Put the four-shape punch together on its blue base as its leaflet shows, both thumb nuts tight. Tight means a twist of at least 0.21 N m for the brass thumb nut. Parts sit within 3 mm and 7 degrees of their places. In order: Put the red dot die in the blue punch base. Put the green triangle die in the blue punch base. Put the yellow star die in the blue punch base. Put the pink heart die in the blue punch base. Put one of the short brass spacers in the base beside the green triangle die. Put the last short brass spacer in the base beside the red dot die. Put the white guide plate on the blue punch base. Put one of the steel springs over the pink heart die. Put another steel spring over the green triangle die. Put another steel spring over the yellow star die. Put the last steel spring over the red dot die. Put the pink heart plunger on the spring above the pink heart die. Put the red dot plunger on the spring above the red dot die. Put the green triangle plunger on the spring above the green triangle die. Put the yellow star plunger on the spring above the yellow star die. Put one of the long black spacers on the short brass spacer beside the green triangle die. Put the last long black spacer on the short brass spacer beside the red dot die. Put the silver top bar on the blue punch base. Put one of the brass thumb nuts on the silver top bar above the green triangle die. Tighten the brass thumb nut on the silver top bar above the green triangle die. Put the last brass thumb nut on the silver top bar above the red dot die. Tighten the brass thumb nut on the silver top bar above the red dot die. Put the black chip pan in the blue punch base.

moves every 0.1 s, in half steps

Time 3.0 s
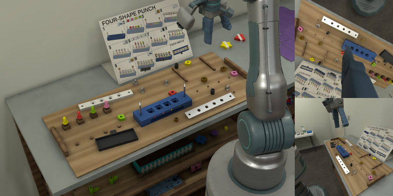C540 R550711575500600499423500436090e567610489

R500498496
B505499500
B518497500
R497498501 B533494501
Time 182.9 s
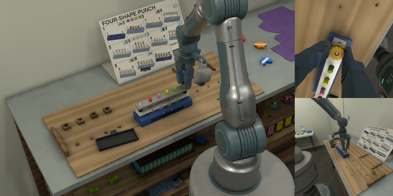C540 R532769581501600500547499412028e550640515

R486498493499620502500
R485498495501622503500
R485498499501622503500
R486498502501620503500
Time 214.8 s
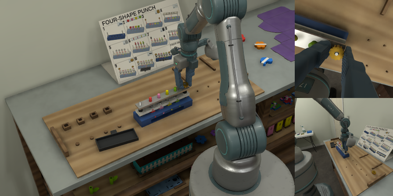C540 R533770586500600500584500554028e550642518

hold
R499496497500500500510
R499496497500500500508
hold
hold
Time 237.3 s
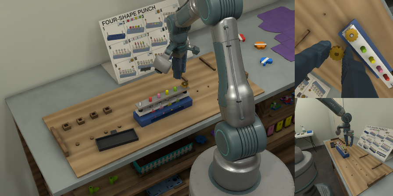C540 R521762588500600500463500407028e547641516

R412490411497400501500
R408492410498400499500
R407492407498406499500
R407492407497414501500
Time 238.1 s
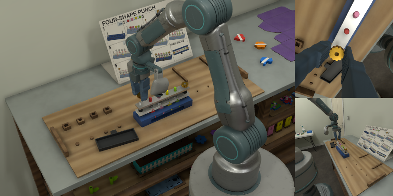C540 R487762555501600500570499428028e536637500

R493520492
hold
hold
hold
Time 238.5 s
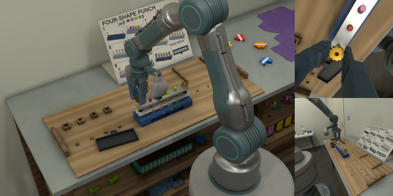C540 R486765554501600499572499430028e534638502

hold
hold
R502498501
hold
R502498501
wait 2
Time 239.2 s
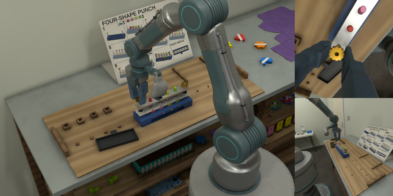C540 R486765555501600499572499430028e534638502

hold
R504502500
R506506501502498501500
R504508502
R503506499
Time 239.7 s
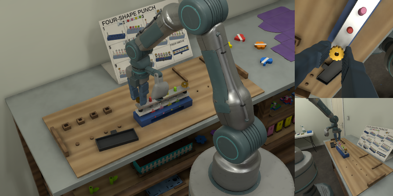C540 R487766555501600500572499431028e534638502

R501504498
R501504498
R501502498
hold
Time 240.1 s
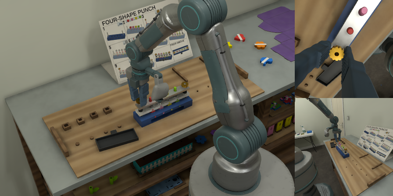C540 R487767555501600500572499431028e533639503

hold
hold
R501504498
R501510498
R501510498
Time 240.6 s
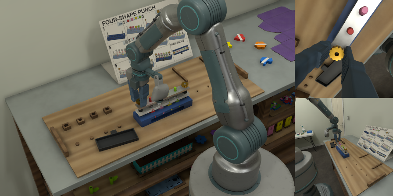C540 R487769555501600500572499431028e533639504

R501506498500506500500
R495502496500544500500
R493502492500588500500
R488502492500610500500
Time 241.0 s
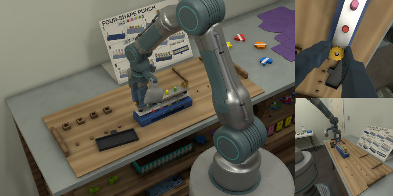C540 R486769554501600500547499412028e532639504

R487502494499612502500
R486502498501612503500
R487502500501614503500
R488502503501614503500
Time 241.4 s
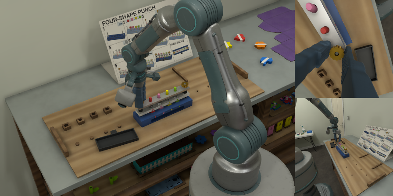C540 R483769554501600500468500405028e530640504

R488502506499614502500
R492502507501612503500
R493502510502612501500
R495502511502614501500
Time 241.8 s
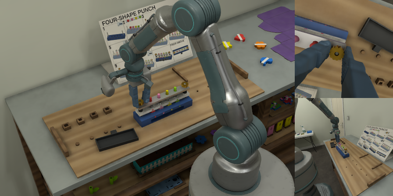C540 R481769556501600499409501458028e529641505

R498502513502614501500
R501502512502614501500
R504502511502614501500
R506502510502614501500
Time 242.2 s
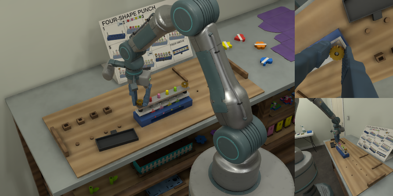C540 R481769558501600499404501529028e529642507

R509502509502614501500
R512502508502614501500
R513502504500614500500
R514502502501614498500
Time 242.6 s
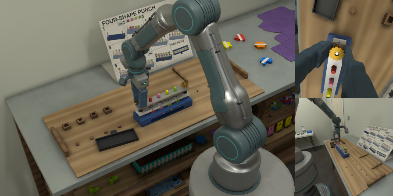C540 R483769560500600499466501594028e530642508

R515502501501614498500
R515502496500614500500
R513502495500606500500
R509502495501568498500
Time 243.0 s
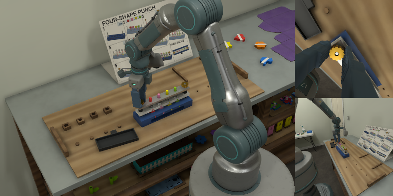C540 R485770561500600500536500593028e531641507

R504502495499526497500
hold
hold
R501498498
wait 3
R501498498500500500510
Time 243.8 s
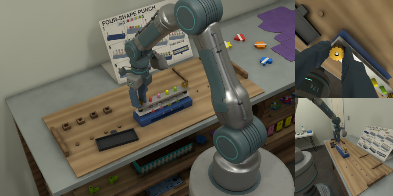C540 R486770560501600499554500584028e531641507

R501498498500500500509
hold
hold
R501498498500498500500
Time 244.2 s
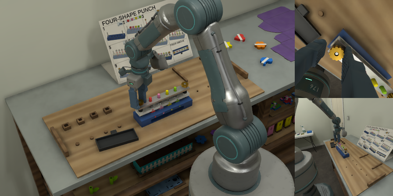C540 R486770560501600499553500585037e531641507

R497494501500462500500
R493490505500414500500
R487488505500384500500
R487488500500378500500
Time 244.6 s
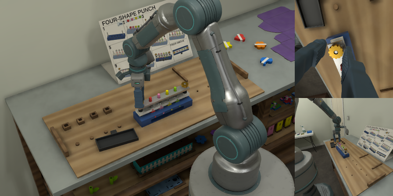C540 R484768561501600499494501600037e530641507

R485490495499378502500
R486494491499380502500
R488498488500380500500
R490498484500378500500
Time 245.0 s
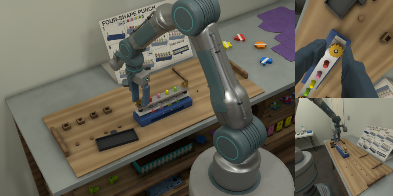C540 R481767560501600500419501558037e529641507

R493498481499378502500
R498498481499380502500
R501498483499380502500
R506498483500378500500
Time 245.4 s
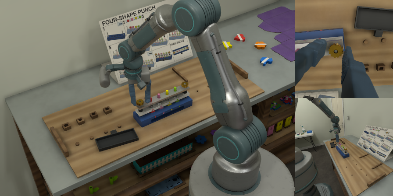C540 R480767557501600500401501485037e529641505

R510498485500378500500
R511498485500380500500
R514496489498380499500
R518498491498378499500
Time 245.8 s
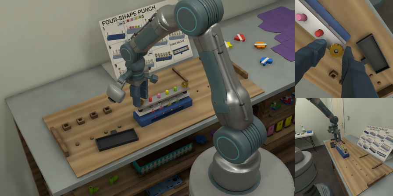C540 R482767554501600500459500409037e531639503

R519498493500378500500
R519498498500380500500
R519498502500380500500
R517498506501378498500
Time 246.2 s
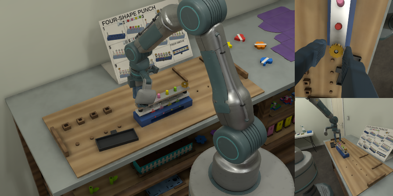C540 R485767553500600500534500406037e533639502

R515498510501378498500
R513496510501380498500
R509500513500380500500
R506504516500378500500
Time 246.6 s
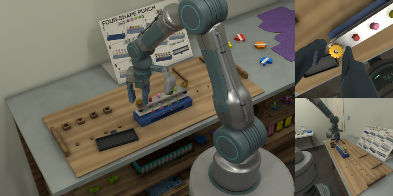C540 R488768556500600499598500478037e534639503

R501508516501378498500
R498508514501382498463
R497504507500420500500
R499500502502466501500
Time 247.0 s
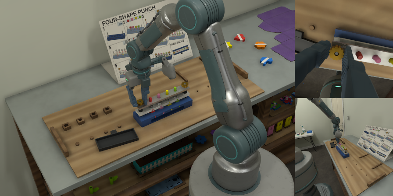C540 R487769559501600499589500545028e532640506

hold
hold
hold
R503498493500550500500
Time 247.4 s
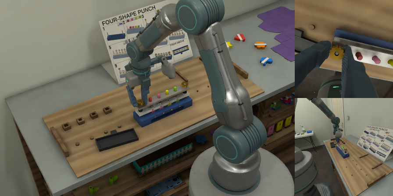C540 R487769559501600500589499546028e532640506

R504498487500600500500
R503498484499622502500
R499498484499620502500
R496498485499620502500
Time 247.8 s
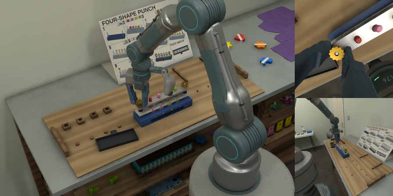C540 R487769556501600500595499470028e532639504

R493498486499622502500
R490498489499622502500
R489498490499620502500
R487498494501620503500
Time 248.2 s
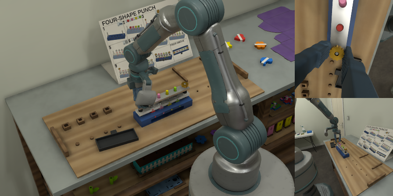C540 R485769554502600500526499404028e531640504

R486498498501622503500
R486498502501622503500
R487498505501620503500
R488498507503620504500
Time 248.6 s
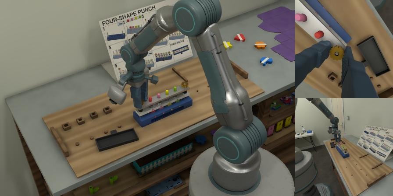C540 R482769554502600499442500419028e530640505

R489498510504622502500
R492498512502622501500
R496498513502620501500
R499498515502620501500
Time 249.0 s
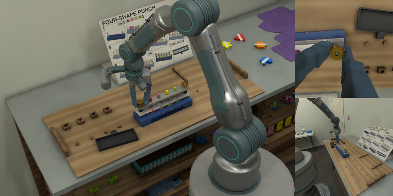C540 R481770556501600499402501483028e529641506

R502498514502622501500
R507498514503622499500
R509498513503620499500
R513498510503620499500
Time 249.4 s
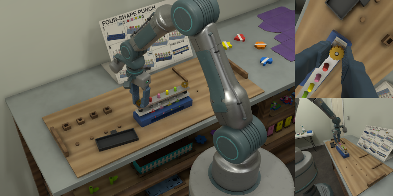C540 R482770560500600499432501573028e529642507

R514498509503620499500
R515498505501622498500
R517498501501622498500
R516498499501620498500
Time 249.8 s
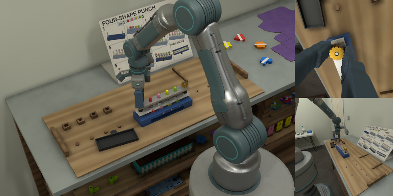C540 R484770561500600499514501599028e530642508

R515498496501612498500
R511498496500572500500
R505498498500528500500
hold
